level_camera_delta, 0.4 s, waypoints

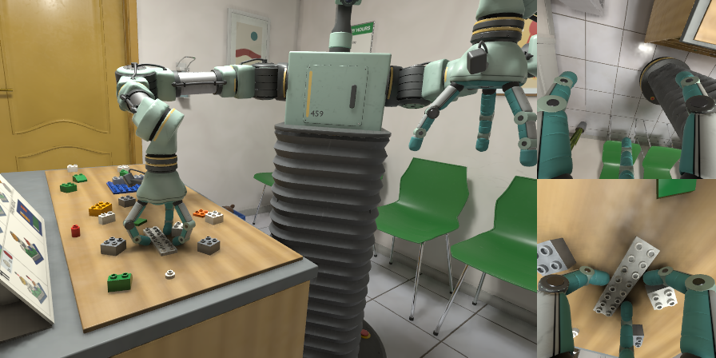R -202 288 604, 0 100 0, 82 0 58, 51, tips 0 -34 135, 29 17 135, -29 17 135. L 319 49 485, 0 100 0, -98 0 22, 142, tips 0 82 147, 71 -41 147, -71 -41 147. Base. Camera 298, 1 23 97, 100 -6 0

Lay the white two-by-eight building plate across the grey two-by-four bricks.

R499501500500500500491t500505498i496498498m504497498 L500500500 B500500500
